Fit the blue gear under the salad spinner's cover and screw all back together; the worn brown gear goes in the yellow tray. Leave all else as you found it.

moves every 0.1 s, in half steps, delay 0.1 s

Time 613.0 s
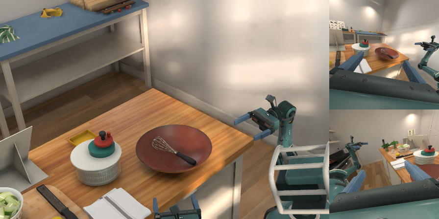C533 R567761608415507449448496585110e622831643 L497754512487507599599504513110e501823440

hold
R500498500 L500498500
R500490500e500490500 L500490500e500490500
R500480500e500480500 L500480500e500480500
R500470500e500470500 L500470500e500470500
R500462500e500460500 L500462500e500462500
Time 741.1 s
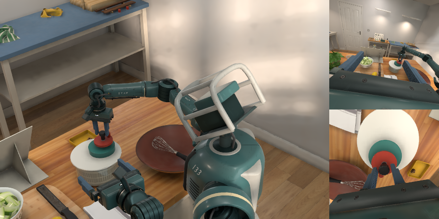C533 R419789648500600500402500518037e492742661 L449695480440508579580504560110e488764420

R500500500502392499500
R500500500502392499500
R500500500500394500500e497494500
R500500500500394500500
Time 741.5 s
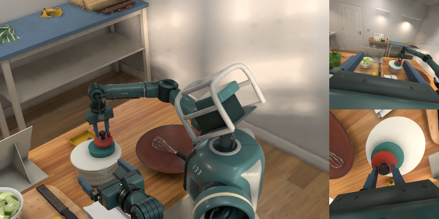C533 R419789648500600501417500444037e492743661 L449695480440508579580504560110e488764420

R500500500500400500463
R500500500502434499500
R498500501502472499500
R500500500500494500500
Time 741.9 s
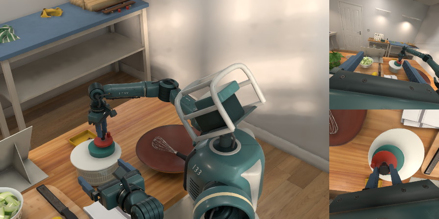C533 R419789648500600501461500408029e493743661 L449695480440508579580504560110e488764420

R500500500500510500500
R500500500500548500500
R500500500500590500500
R500500500500612500500
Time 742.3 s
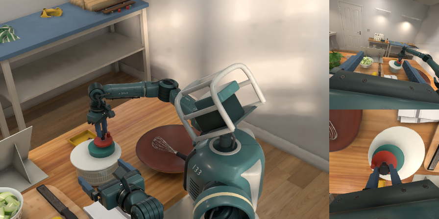C533 R419789648500600500443500418028e493743661 L449695480440508579580504560110e488764420

R500500500500616500500
R500500500498616501500e500494500
R500500500498616501500
R500500500498616501500
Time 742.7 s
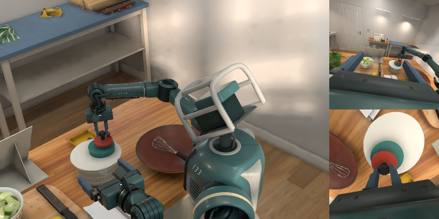C533 R419789648501600500401501487028e492743661 L449695480440507579580504560110e488764420

R502500499500614503500
R502500499500614503500
R500500500500616503500
R497500500500616503500
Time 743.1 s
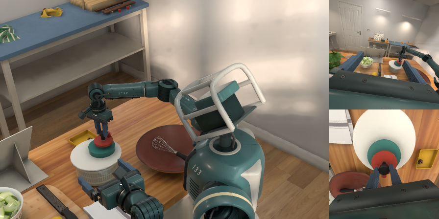C533 R419789648501600500423501564028e492743661 L449695480440507579580504560110e488764420

R497500500500616503500e504494502
R499500498501616502500
R500500500501616502500
R500500500501616502500
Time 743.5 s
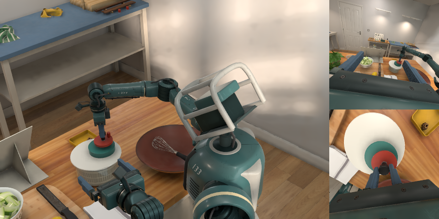C533 R419789648501600499495501600028e492742661 L449695480440507579580504560110e489764420

R500500500501616502500
R500500500501614502500
R500500500501616502500
R500500500501616502500e500494500
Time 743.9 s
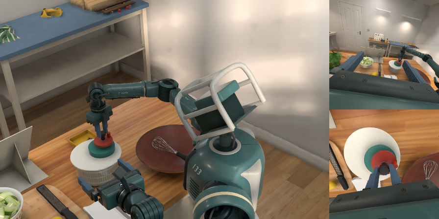C533 R419789648500600499570501571028e492742661 L449695480440508579580504560110e489764420

R500500500500616500500
R500500500500616500500
R500500500500616500500
R498500501501616502500
